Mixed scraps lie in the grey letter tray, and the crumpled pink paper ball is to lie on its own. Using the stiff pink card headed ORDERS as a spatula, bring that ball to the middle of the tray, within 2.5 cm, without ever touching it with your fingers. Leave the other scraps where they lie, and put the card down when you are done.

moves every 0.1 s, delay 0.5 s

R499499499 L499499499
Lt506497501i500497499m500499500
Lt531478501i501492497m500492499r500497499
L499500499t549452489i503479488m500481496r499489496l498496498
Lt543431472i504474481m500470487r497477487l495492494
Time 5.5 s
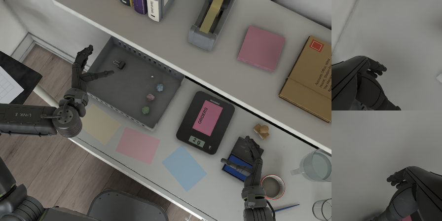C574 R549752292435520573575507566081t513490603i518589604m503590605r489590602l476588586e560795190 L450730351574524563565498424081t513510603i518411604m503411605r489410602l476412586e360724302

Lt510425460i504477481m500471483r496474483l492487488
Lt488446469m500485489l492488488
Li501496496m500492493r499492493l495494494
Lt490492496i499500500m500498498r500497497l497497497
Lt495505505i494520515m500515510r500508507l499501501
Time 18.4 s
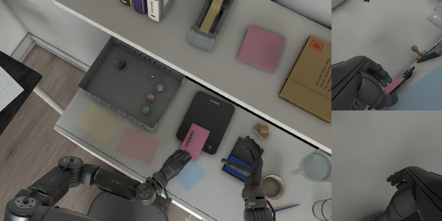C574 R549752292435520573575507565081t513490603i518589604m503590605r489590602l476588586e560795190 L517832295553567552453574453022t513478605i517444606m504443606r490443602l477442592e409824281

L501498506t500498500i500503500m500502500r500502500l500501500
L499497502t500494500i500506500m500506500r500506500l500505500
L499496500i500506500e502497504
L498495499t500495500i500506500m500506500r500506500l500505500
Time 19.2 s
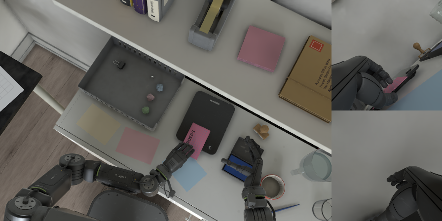C574 R549752292435520573575507566081t513490603i518589604m503590605r489590602l476588586e560795190 L520832301553567552453574453013t513474605i517448606m504448606r490447602l477445592e411823284

L499490500t500495498i500504498m500501499r500506500l500508500
L500486501t500492497
L500482503i500501499
L500476505500501500500t501493497m500500499r500502499
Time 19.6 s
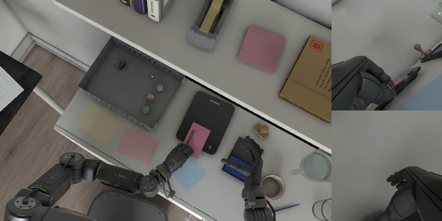C574 R549752292435520573575507566081t513490603i518589604m503590605r489590602l476588586e560795190 L520830301553567552453574453003t513469605i518454606m503454606r489454603l477451592e411822284

L500471507t501494498e504489513
L500465510499503500500
L500461513499504501500
L499458516499505501500
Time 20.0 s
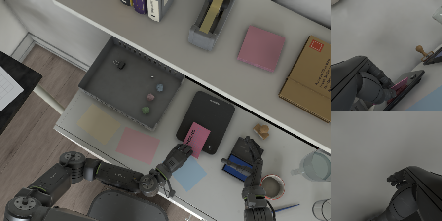C574 R549752292435520573575507566081t513490603i518589604m503590605r489590602l476588586e560795190 L520826301553567552453574453000t513469605i518458605m503455605r489459603l477459592e412821285

L498458517499506501500
L498463515499506501500e500478524
L498471512499505501500
L498481507
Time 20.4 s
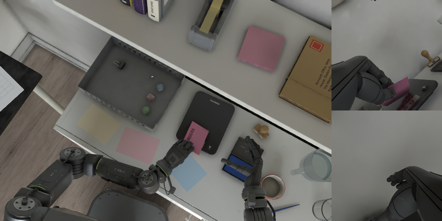C574 R549752292435520573575507566081t513490603i518589604m503590605r489590602l476588586e560795190 L521816305554567550451574453000t513469604i518458605m503455604r489460603l477459592e412817290

hold
L499496500
hold
hold
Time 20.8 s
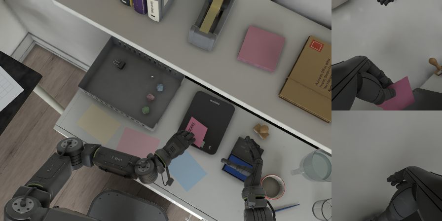C574 R549752292435520573575507566081t513490603i518589604m503590605r489590602l476588586e560795190 L520803310556569546447572456000t513469604i518458605m503455604r489460603l477459592e412810298

hold
hold
L499500499
hold
hold
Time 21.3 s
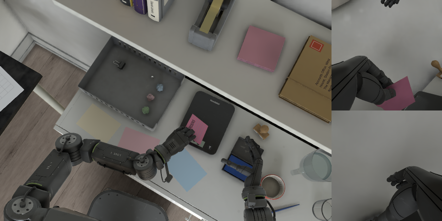C574 R549752292435520573575507566081t513490603i518589604m503590605r489590602l476588586e560795190 L520801311556569545446572456000t513469604i518458605m503455604r489460603l477459592e412809299

L495498502501502502500
L492496505502505504500
L486492509504509507500t500495498r501502499
L481489513506513510500i500500499
L477486515507516512500
L475486516507518513500t500495499r500501500
L474486517507518514500e463448530
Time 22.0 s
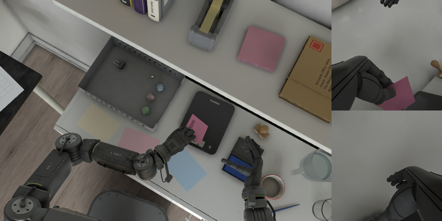C574 R549752291435520573575507566081t513490603i518589604m503590605r489590602l476588586e560795190 L520801311556570545444572458000t513469604i518458606m503455604r489460603l477459592e411808300

L474487517507518514500
L474487518507518514500
L475488517507519514500
L475489517507519514500
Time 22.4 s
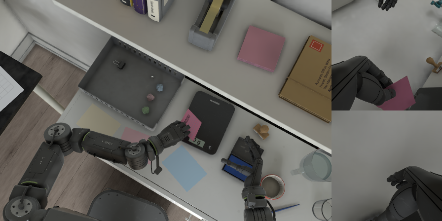C574 R549752292435520573575507566081t513490603i518589604m503590605r489590602l476588586e560795190 L513797316554574541430566473000t513469604i518458606m503455604r490460602l477459592e401798309

L475489517507518514500
L474491517507518514500
L474492517507518514500
L474494518507518514500
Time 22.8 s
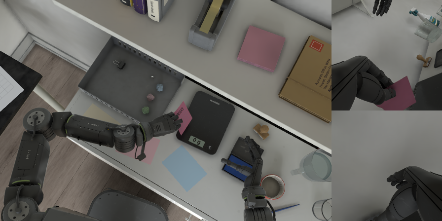C574 R549752292435520573575507566081t513490603i518589604m503590605r489590602l476588586e560795190 L505794321550579537417555495000t513469604i518458606m503455604r489460603l477459592e390780317

L474494520507517514500e496440493
L475497519507516513500e495471495
L476500517507517513500e495500499
L477505515507518513500e496517502
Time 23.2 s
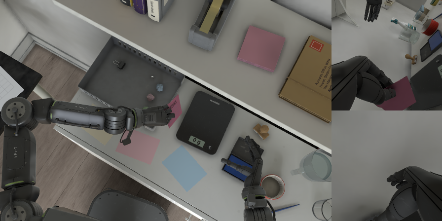C574 R549752292435520573575507566081t513490603i518589604m503590605r489590602l476588586e560795190 L498792326545583534411542515000t513469604i518458606m503455604r489460603l477459592e384764319

L477509514506518513500e497517502
L478514513506517512500
L480517512506516512500
L483517510505513510500
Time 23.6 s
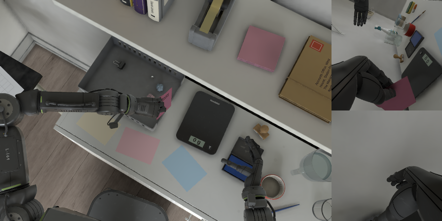C574 R549752291435520573575507566081t513490603i518589604m503590605r489590602l476588586e560795190 L489791334537587533410524537000t513469604i518458606m503455604r489460603l477459592e380745317

L487515508504510508500
L492510504
L495505502
hold
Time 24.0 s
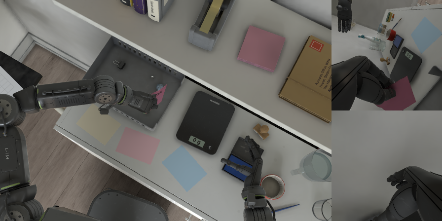C574 R549752292435520573575507565081t513490603i518589604m503590605r489590602l476588586e560795190 L482795338531589533417509556000t513469604i518457606m503455604r489460603l477459592e379750318

hold
hold
L499507500501500500500
L500515500
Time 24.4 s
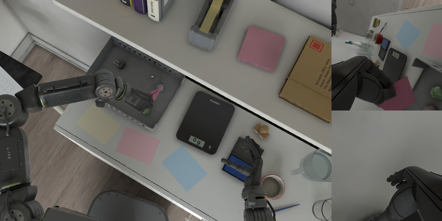C574 R549752292435520573575507565081t513490603i518589604m503590605r489590602l476588586e560795190 L478799341528590533422501563000t513469604i518457606m503455604r489460603l477459592e380752318

L499523500
L498524501501500500500
L494520503
L490514506
L487507508
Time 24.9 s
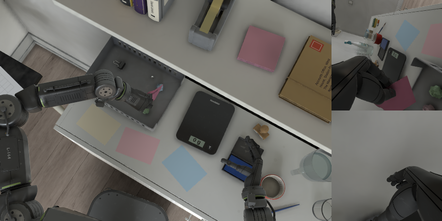C574 R549752292435520573575507566081t513490603i518589604m503590605r489590602l476588586e560795190 L478800341528590534422500563000t513469604i518457606m503455604r489460603l477459592e380753318

L485502509e492503498
L484500510e492501498
L484499511e491502498
L483499511e491503498
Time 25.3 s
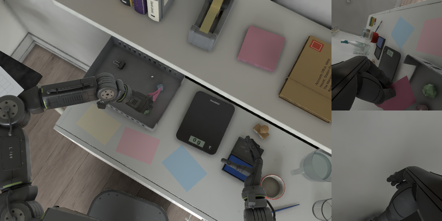C574 R549752292435520573575507565081t513490603i518589604m503590605r489590602l476588586e560795190 L478807342528590534422500563000t513469604i518457606m503455604r489460603l477459592e380756319

L482499512e491503498
L481499513e490502497
L481500512e491501498
L482499512e492502497
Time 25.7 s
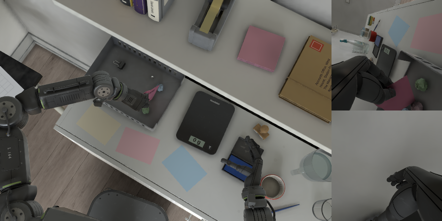C574 R549752292435520573575507566081t513490603i518589604m503590605r489590602l476588586e560795190 L473809345528590534422500563000t513469604i518457606m503455604r489460603l477459592e377758318

L482499512
L483499511
L483500511
L484500511
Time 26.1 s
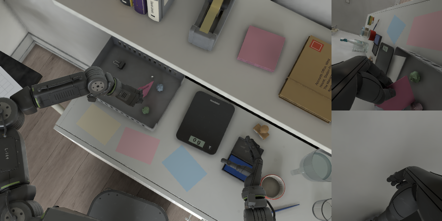C574 R549752292435520573575507566081t513490603i518589604m503590605r489590602l476588586e560795190 L468809349528590534422500563000t513469604i518457606m503455604r489460603l477459592e374759317

L486499509
L492499505
L498497500t501495499i500501499r500502499
L504490496
